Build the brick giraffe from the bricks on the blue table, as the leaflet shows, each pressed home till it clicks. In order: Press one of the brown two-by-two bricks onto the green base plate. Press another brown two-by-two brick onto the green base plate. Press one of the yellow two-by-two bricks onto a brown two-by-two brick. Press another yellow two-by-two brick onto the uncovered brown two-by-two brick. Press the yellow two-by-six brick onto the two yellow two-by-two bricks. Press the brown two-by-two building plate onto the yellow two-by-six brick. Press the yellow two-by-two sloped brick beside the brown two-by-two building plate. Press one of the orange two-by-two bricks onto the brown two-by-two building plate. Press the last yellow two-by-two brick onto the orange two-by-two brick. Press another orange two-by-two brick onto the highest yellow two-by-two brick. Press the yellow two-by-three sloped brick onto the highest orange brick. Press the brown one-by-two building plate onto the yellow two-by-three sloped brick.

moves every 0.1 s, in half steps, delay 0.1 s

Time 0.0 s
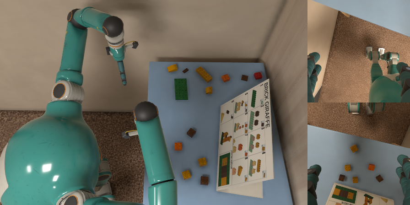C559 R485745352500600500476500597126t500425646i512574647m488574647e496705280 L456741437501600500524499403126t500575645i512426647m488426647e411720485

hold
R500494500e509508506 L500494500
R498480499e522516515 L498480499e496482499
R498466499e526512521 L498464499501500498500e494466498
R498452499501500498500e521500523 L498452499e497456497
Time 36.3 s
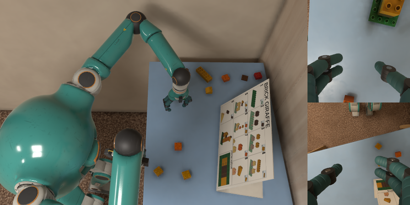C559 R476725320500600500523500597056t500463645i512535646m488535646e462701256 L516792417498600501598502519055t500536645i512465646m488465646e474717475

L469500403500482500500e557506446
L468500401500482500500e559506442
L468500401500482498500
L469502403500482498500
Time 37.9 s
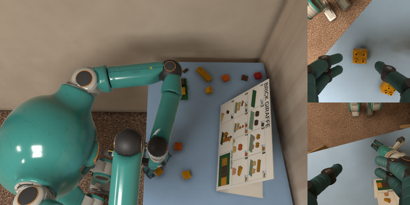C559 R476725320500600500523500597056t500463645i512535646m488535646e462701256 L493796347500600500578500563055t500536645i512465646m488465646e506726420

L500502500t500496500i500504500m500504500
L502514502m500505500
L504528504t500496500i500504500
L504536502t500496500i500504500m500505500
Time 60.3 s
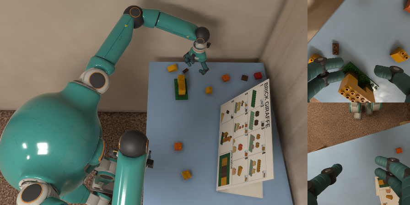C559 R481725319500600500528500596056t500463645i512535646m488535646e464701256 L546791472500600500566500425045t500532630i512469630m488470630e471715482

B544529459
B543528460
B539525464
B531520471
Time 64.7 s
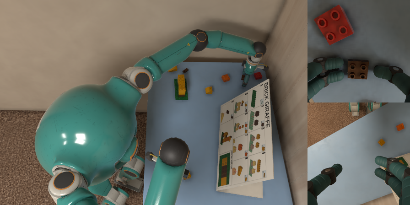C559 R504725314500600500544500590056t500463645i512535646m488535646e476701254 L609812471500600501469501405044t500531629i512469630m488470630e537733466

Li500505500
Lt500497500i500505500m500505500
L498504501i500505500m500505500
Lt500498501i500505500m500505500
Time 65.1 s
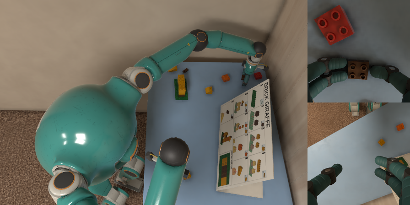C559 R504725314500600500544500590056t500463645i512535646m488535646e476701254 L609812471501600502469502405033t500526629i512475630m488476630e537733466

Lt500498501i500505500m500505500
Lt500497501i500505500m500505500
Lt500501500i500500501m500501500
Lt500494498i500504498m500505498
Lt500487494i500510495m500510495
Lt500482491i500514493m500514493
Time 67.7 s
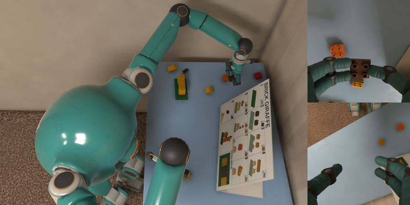C559 R504725314500600500544500590056t500463645i512535646m488535646e476701254 L584790456501600501522501402025t500523630i512481630m488481631e517709479

L463504476498462501500
L474512485498464501500
L487510492498478501500
hold
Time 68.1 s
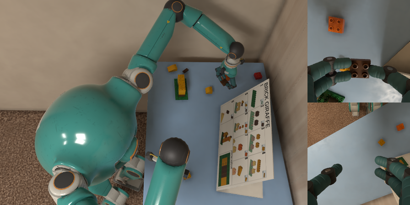C559 R504725314500600500544500590056t500463645i512535646m488535646e476701254 L575791450501600500549500413025t500523630i512481630m488481631e512705481

hold
hold
B498498504
B494495515
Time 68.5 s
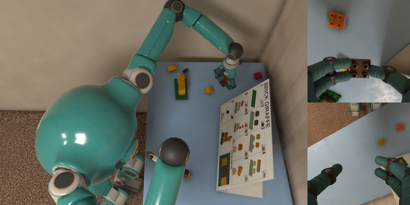C559 R504725314500600500544500590056t500463645i512535646m488535646e476701254 L575791450500600500551500414025t500523630i512481630m488481631e512705481

B488490531
B483485546
B479480558
B476478565
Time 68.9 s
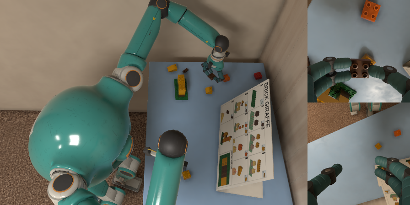C559 R502725320500600500534500594056t500463645i512535646m488535646e480701257 L558791463500600500560500420025t500523630i512481630m488481631e497705486

B475477569
B475477568
B478479561
B481483552
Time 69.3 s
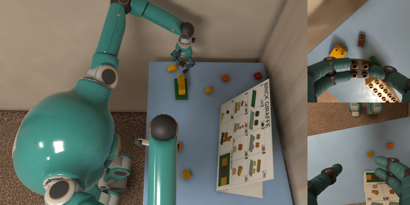C559 R497725331500600500514500599056t500463645i512535646m488535646e488701264 L522791483500600500575499434025t500523630i512481630m488481631e458705492

B486487539
B491492524
hold
hold
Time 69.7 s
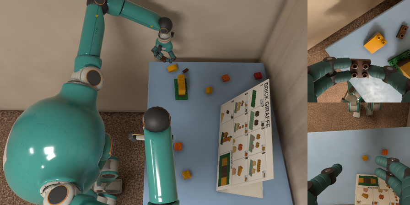C559 R493725336500600500504500600056t500463645i512535646m488535646e493701270 L503791489501600500582499442025t500523630i512481630m488481631e434705492

L502502502500500502500
hold
hold
Lt500481487i500514494
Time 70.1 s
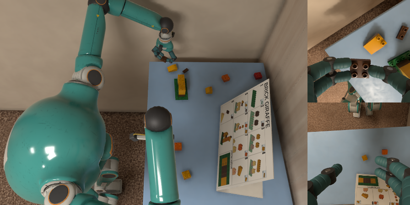C559 R494725336500600500504500600056t500463645i512535646m488535646e493701270 L504791489500600500581500442025t500523630i512481630m488481631e434705492

hold
hold
L512496479500486500500
L527492454502472500500
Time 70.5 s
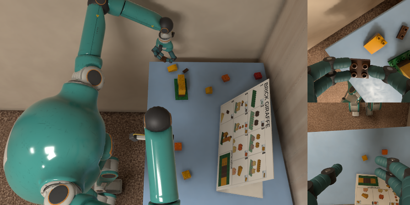C559 R494725336500600500504500600056t500463645i512535646m488535646e493701270 L504791489500600500582500443025t500523629i512481631m488481631e434705492

L541490434502468502500
L548488424500468502500
L553486417500466500500
L551486417502466500500
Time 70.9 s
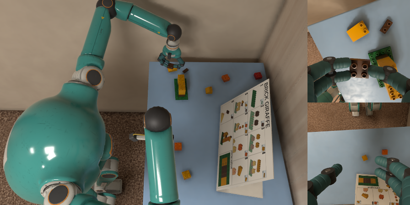C559 R494725336500600500504500600056t500463645i512535646m488535646e493701270 L513789474499600500594501465025t500523629i512481631m488481631e442710492

L548492420502466500500
L543498430500466500500
L533506447500468500500
L522514464500470502500
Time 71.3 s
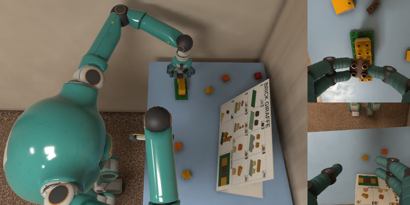C559 R494725336500600500504500600056t500463645i512535646m488535646e493701270 L523787457499600500599501490025t500523629i512481631m488481631e456720490

L512512481500480500500
hold
hold
L498500500
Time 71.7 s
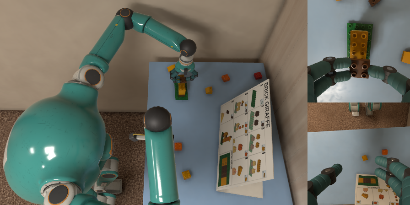C559 R494725336500600500504500600056t500463645i512535646m488535646e493701270 L525789454498600500600502502025t500523629i512481631m488481631e460723489

L498502500
L497508508500500504500
L494516516499500508500
L497518512
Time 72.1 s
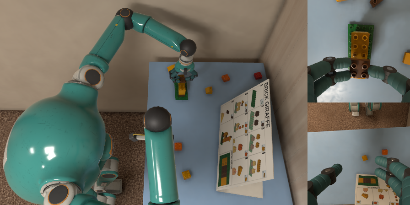C559 R494725336500600500504500600056t500463645i512535646m488535646e493701270 L525790455496600500600504501025t500523629i512481631m488481631e460723489

L500516504500502502500
L500508500
hold
L500500500
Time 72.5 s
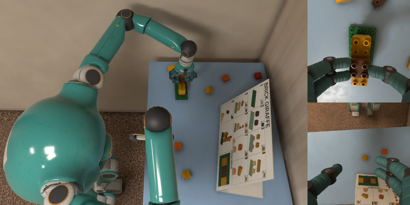C559 R494725336500600500504500600056t500463645i512535646m488535646e493701270 L524793456495600500600505501025t500523629i512481631m488481631e461724489

hold
hold
L500504500500498500500
L500506500
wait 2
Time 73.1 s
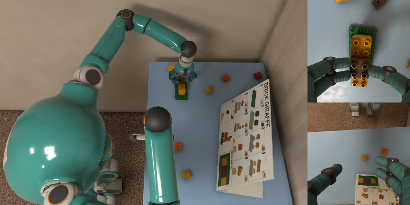C559 R494725336500600500504500600056t500463645i512535646m488535646e493701270 L524794456495600500600505501025t500523629i512481631m488481631e461725489

hold
L500504500
L500510500e502498500
L500514500e504498498
L500516500
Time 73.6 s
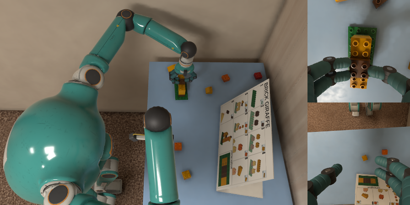C559 R493725336500600500504500600056t500463645i512535646m488535646e493701270 L524795456495600500600505501025t500522629i512480631m488480631e461724489

L500520502
L500522502t500482489i500515492m500517491
L500520502
hold
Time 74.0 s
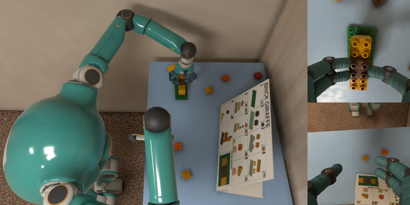C559 R493725336500600500504500600056t500463645i512535646m488535646e493701270 L524796456495600500600505501025t500522629i512480631m488480631e461724489

hold
L500512502t500486493i500512494m500513494
L500506502t500495498i500505499m500505499
L500504500t500501500i500499500m500499500
L500502500t500502500i500498500m500498500
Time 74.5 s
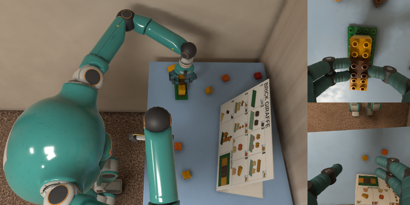C559 R493725336500600500504500600056t500463645i512535646m488535646e493701270 L524796456495600500600505501025t500523629i512480630m488480630e461725489

Lt500504500i500496500m500496500
Lt500505500i500495500m500495500
Lt500509501i500490500m500490500
Lt500506501i500493500m500492500
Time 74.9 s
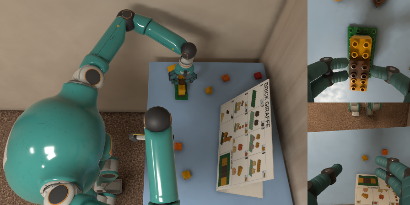C559 R494725336500600500504500600056t500463645i512535646m488535646e493701270 L524796456495600500600505501034t500527629i512476630m488476630e461725489

Lm500495500
L500496500t500503502i500494504m500494504
L504472500t500505505i500494505m500494505
L510452499500498500500i500495505
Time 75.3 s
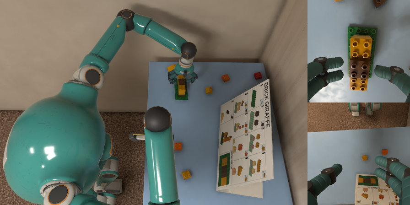C559 R494725336500600500504500600056t500463645i512535646m488535646e493701270 L524795456494600500600506501049t500534631i512468633m488467633e461724489

L528460497500486500500m500498502
L545484494500472500500
L557500494502456500500
L559508494502442498500
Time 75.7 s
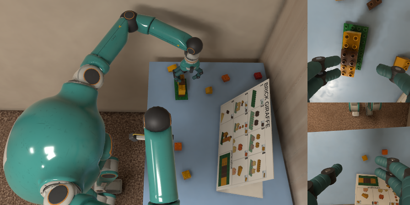C559 R494725336500600500504500600056t500463645i512535646m488535646e493701270 L532788455495600499598505516056t500537635i512464636m488464636e465725487

L557510494502438498500
L557510494502436498500
L557512494502436496500
L555514495502438496500
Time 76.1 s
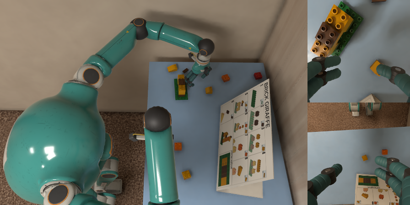C559 R494725336500600500504500600056t500463645i512535646m488535646e493701270 L544790454496600497580505560056t500537635i512464636m488464636e475730481

L549514495502436498500
L543514494502436498500e529506473
L537514494502438496500
L530516497502440498500
